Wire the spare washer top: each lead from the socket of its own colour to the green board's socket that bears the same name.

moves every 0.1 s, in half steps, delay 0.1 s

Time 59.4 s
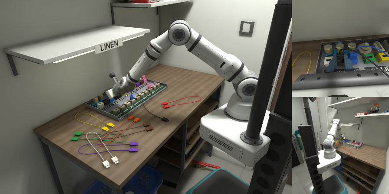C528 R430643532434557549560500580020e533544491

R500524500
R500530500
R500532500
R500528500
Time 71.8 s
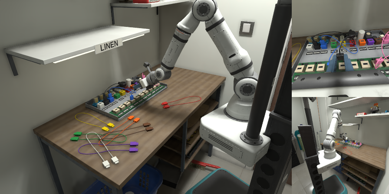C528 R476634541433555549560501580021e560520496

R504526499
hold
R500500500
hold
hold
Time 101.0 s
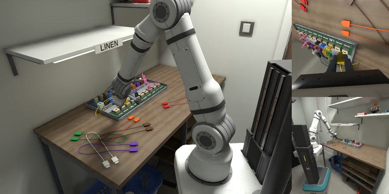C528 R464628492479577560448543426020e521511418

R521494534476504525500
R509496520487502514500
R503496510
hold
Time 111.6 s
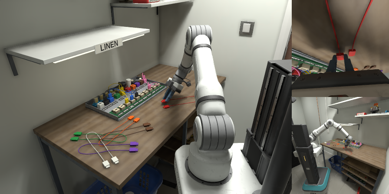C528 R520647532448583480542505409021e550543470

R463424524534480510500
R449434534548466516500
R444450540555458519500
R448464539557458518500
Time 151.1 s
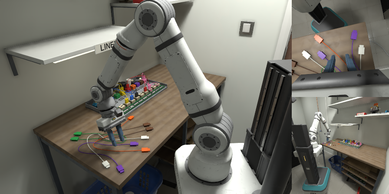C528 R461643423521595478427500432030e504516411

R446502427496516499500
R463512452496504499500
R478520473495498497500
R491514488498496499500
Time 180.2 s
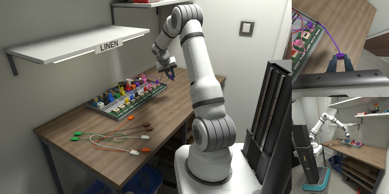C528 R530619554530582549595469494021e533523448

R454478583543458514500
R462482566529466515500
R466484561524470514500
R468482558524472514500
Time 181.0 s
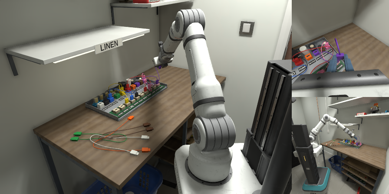C528 R514612582483559579594485532021e537528456

R431488576508458514500
R420500567503458510500
R400514553497452505500
R388536530494452500500
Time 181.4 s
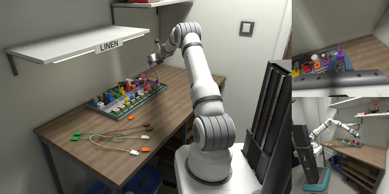C528 R498610597454554570580492559021e538542468

R394566497489458497500
R415582477484468496500
R446588477486482495500
R472584487489494497500
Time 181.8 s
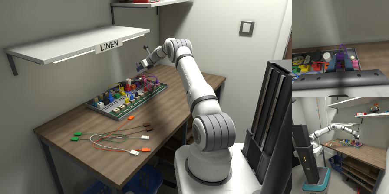C528 R478627595439562549560497580021e531563480

R488566493493498498500
R495542497496498499500
R499518498498500501500
hold
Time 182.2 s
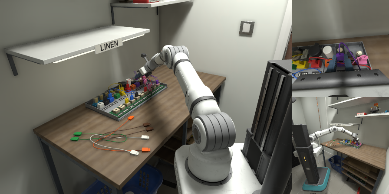C528 R476638594438564545559500580021e530569482

R500498500
hold
R500502500
R500506500
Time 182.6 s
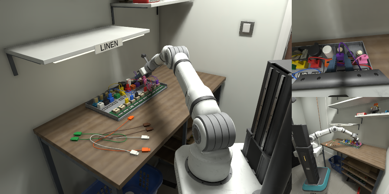C528 R476638595439564546560500580021e530569482

R498512501
R498516501
R500516500
R502512499
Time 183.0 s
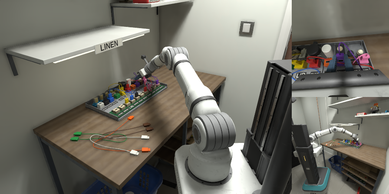C528 R475640595439564546560500580021e530570482

R503508497
R507502494
R509498494
R503498497
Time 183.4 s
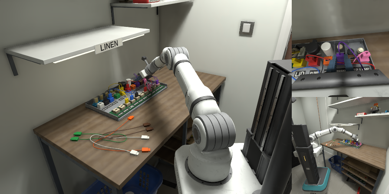C528 R477641594439564546560500580021e530570482

R497500503
R495500503
R496504501
R498508501
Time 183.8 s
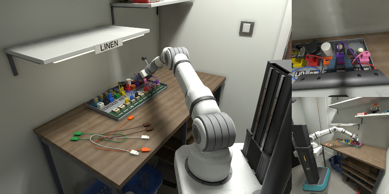C528 R476642594439564546560500580021e530570482

R500514500
R500518500
R500524500
R500530500
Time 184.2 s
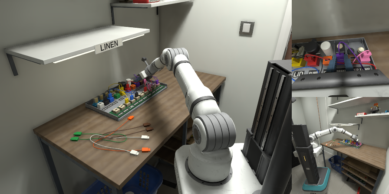C528 R476643594438563546560500580021e530572483

R500534500
hold
R500526500
R500506500
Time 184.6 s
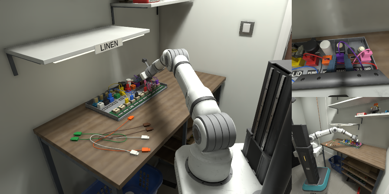C528 R476645594437563547559500580021e530573483

R500496500
R500494500
hold
hold
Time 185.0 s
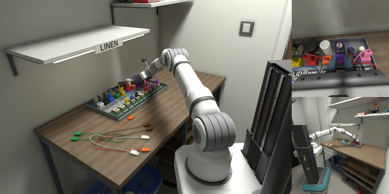C528 R476645594439565546560500580021e530572483

R502494499500500500510
hold
hold
hold
R503496497
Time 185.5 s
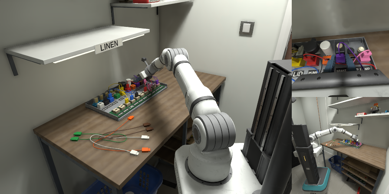C528 R476644594439564546560500580031e530572483

R514480490498502501500
R528458480
R536440472498504501500
R546426471494510502500
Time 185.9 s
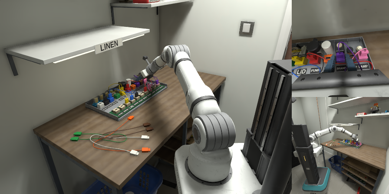C528 R480638591439565546561501579031e532561479

R563422481490524509500
R572436483484538517500
R562464467474548526500
R545486451466554530500
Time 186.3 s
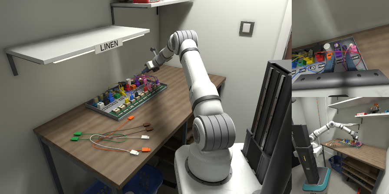C528 R494623586444564553576514564031e538545471

R522496441463556531500
R502496435463556533500
R489496437464556534500
R486498440466556534500
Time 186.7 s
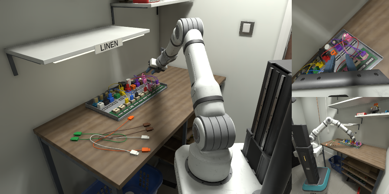C528 R497622573450565557586547521031e538533461

R485498444467558533500
R481498445468558535500
R482498447470558535500
R484500446472558534500
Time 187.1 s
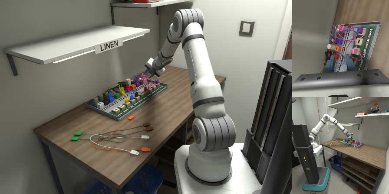C528 R494621561458568561569567472031e534526452

R482500447472558534500
R482500449474560536500
R483500451474560536500
R483502451476560535500
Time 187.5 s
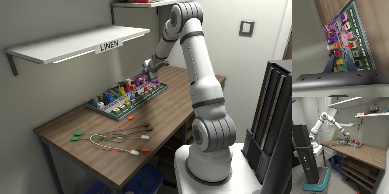C528 R490621550467570564528571436031e531520444

R483502451478562535500
R485502450478562535500
R485502450481562536500
R485502450481562536500
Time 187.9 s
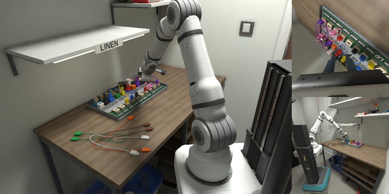C528 R487621541476573564483562423031e528518438

R485504450483564536500
R484504448484564535500
R485502450484564533500
R487504450484566533500
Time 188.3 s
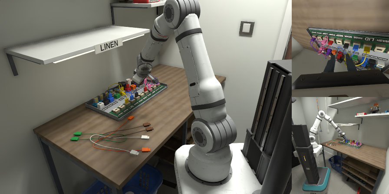C528 R483622529488577563430538440031e524515431

R488506447486566533500
R490506447488566532500
R490506445487568530500
R492508444489568528500
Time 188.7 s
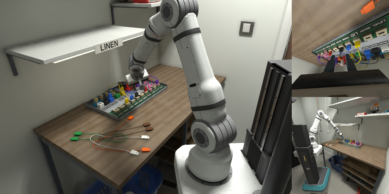C528 R480623517498581558403512480031e522514426

R493512442490568525500
R497514441490570525500
R501516440490570523500
R506520438491570519500
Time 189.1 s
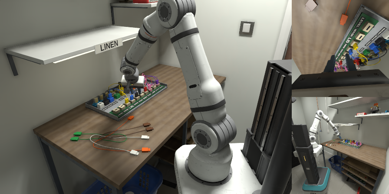C528 R479625504510587549405493532031e519513423

R514524434491572515500
R519530433490574511500
R527538431491574506500
R536546435489568499500
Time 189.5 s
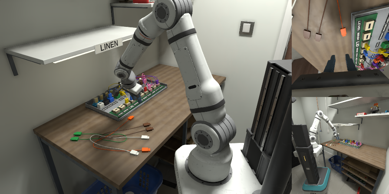C528 R482631490523591534437488576031e515514423

R542552439490556492500
R539552450489540490500
R529546468489520490500
R519534485492506492500
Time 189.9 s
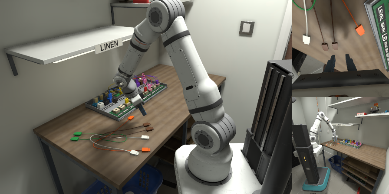C528 R490642478537591516468497595031e510518427

R509516494
hold
hold
hold
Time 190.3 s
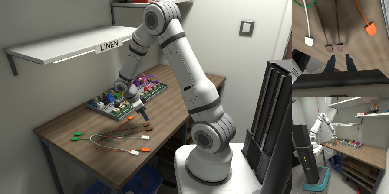C528 R492646477540591513469500595031e509519429

hold
R498514501500498500500
R496528501500496500500
R494538502500496500500
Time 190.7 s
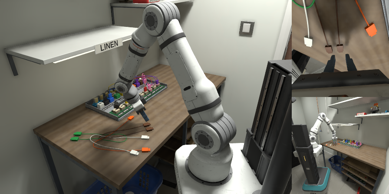C528 R492648477540591513468500595031e508521430

R496538501500496500500
R498534501
R500528500
R500514500
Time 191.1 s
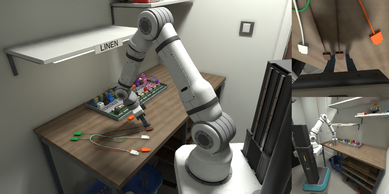C528 R491655477540591514466500594031e504524433

hold
R500500500
R500500500500500500469
hold
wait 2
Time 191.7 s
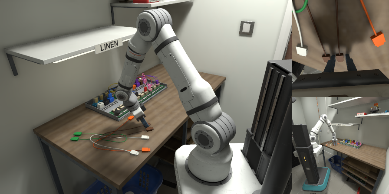C528 R491657477540591514466500594025e503525434

hold
hold
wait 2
R496478501500496500500
R488454501500490500500
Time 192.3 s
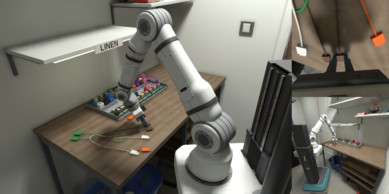C528 R491657477540591514466500594021e503525434

R473434501500478500500
R457424503500466500500
R440424501500454500500
R429434498500448500500
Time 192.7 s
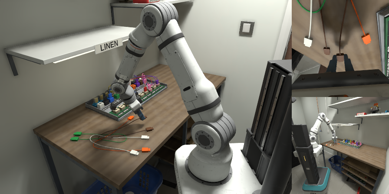C528 R485644477537591520452500588021e508519426

R422452496500444500500
R420468494500444500500
R418482495500444500500
R417492497500444500500
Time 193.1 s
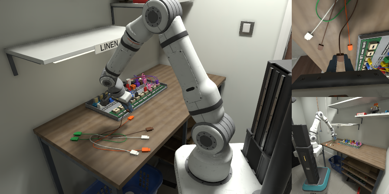C528 R467632476524590535418500557021e508515417

R418502501500444500500
R417508505501444502500
R418514509501446502500
R419518515502446499500
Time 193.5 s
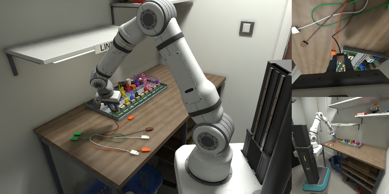C528 R449632477508590542402500518021e503518417

R418524518502444499500
R418526518501444502500
R417528516501444502500
R418528511502444501500
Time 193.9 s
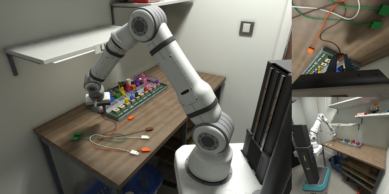C528 R433637480493590543402501482021e497522420

R418530501503446503500
R419528490501448504500
R424524477501452502500
R427520467500454500500
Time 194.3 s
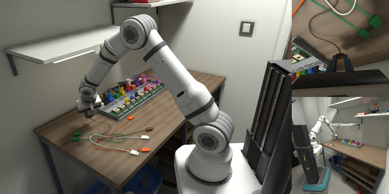C528 R415643481475589538417500445021e490529424

R431518456500458500500
R432518448498460501500
R437520440498462501500
R443520441498466499500
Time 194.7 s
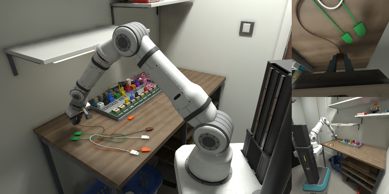C528 R398648470463589527441500419021e482536422

R456518450498476499500
R470514464498486499500
R487510481499494498500
hold
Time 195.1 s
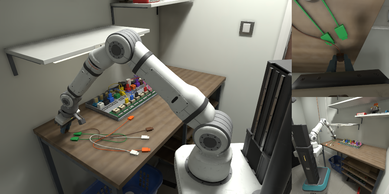C528 R390651461461590520454500411021e478539421

hold
hold
hold
R481496491500494500500
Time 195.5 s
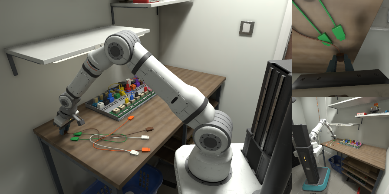C528 R389652460461590520454500411021e477539420

R462496483499486498500
R450502476499482496500
R449510478498480499500
R465518495498484501500
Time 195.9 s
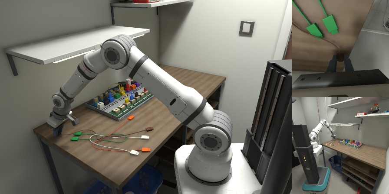C528 R381652457461591516464500407021e474543420

R487522512
R497514513501496502500
hold
R502500499500500500500
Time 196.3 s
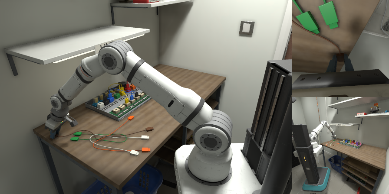C528 R378655458459590513470500405021e471548422

hold
R501500502
R496500509500498500500
R492500519500494500500
R492500523500492500500
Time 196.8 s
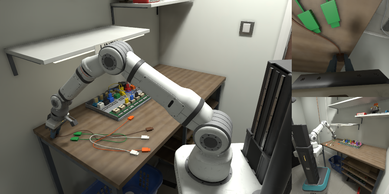C528 R377656460459591512471500404021e471549423

R494502522500494500500
R495500514
hold
hold
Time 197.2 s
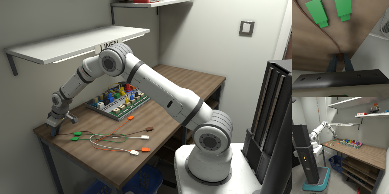C528 R376656463459591511474500403021e470551425

R500500500
R501500502500500500510
hold
hold
hold
